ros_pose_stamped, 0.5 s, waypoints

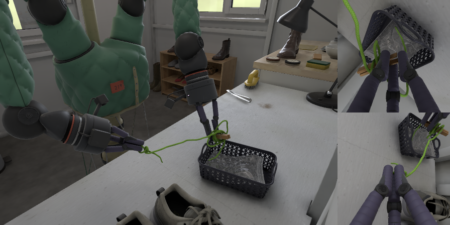R 522 -232 120, 35 78 -52, 33 41 85, 4. L 632 -59 117, 45 -12 -88, -85 23 -47, 14. Camera 877 -496 440, -60 65 -47, 74 67 -2
right_pose: {position: {x: 0.5224, y: -0.2321, z: 0.1201}, orientation: {x: 0.239, y: 0.838, z: 0.486, w: 0.067}}
right_gripper: {position: 0.0041}
left_pose: {position: {x: 0.6316, y: -0.0591, z: 0.1165}, orientation: {x: -0.591, y: 0.770, z: -0.191, w: 0.146}}
left_gripper: {position: 0.0145}

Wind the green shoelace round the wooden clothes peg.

right_pose: {position: {x: 0.5224, y: -0.2322, z: 0.1201}, orientation: {x: 0.239, y: 0.838, z: 0.486, w: 0.067}}
right_gripper: {position: 0.0002}
left_pose: {position: {x: 0.6317, y: -0.0592, z: 0.1166}, orientation: {x: -0.591, y: 0.770, z: -0.191, w: 0.146}}
left_gripper: {position: 0.0000}
